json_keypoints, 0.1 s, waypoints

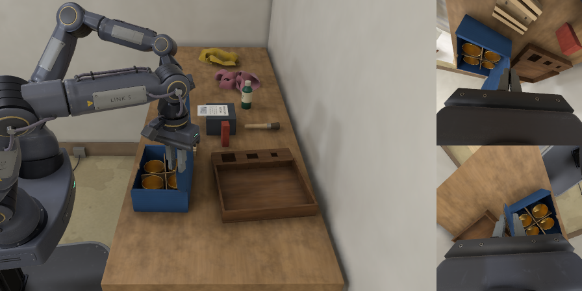R 515 -221 199, 1 -1 -100, -81 58 -1, 16. L 558 72 168, 18 -56 -81, 95 31 0, 4. Base. Camera 483 -943 772, 15 80 -58, 99 -17 2
{"right": {"points": [514.3, -219.8, 318.5, 530.0, -231.2, 198.7, 500.3, -210.0, 198.3]}, "left": {"points": [535.9, 139.1, 264.4, 569.3, 75.2, 167.7, 546.9, 67.9, 167.7]}, "base": [0.0, 0.0, 0.000]}

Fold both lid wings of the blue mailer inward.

{"right": {"points": [507.2, -214.0, 318.3, 521.1, -226.7, 198.4, 495.4, -201.4, 198.1]}, "left": {"points": [516.2, 130.2, 264.8, 559.9, 73.0, 168.0, 537.6, 61.5, 168.0]}}
